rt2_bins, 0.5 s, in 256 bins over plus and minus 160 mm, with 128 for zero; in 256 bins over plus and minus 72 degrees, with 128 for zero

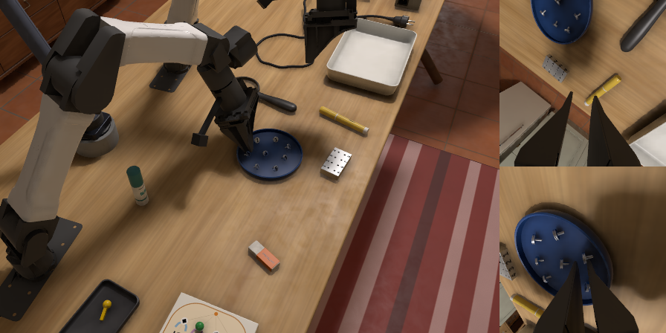R 332 69 25, 45 4 -89, -89 -3 -45, 11. L 412 232 164, 21 -40 -89, -10 90 -43, 23. Camera 541 -538 732, -20 61 -77, 95 32 0

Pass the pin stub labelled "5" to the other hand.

0 128 128 128 128 128 128 255 128 128 128 128 128 128 176
